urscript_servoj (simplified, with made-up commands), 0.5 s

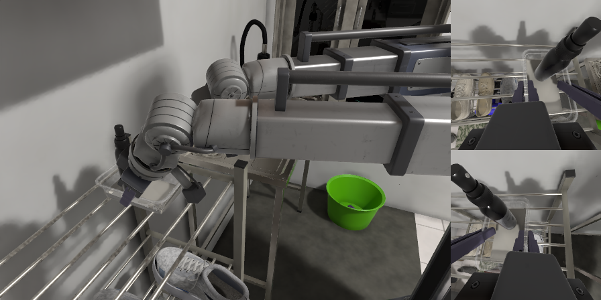R joints -1 78 65 -15 -57 44, 726 -210 1019, 55 -21 -81, -57 -80 -18, 7. L joints -17 135 136 21 -60 -20, 782 -138 1019, 38 -45 -81, -56 -81 18, 8. Torso joints 722. Camera 690 312 1387, -16 -83 -54, -98 20 -1
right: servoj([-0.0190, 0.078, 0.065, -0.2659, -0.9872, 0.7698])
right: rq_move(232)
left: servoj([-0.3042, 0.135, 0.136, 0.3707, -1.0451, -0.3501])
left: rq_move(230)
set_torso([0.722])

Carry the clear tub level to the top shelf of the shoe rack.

right: servoj([-0.0200, 0.078, 0.065, -0.2657, -0.9858, 0.7709])
right: rq_move(238)
left: servoj([-0.3049, 0.134, 0.135, 0.3722, -1.0447, -0.3510])
set_torso([0.697])
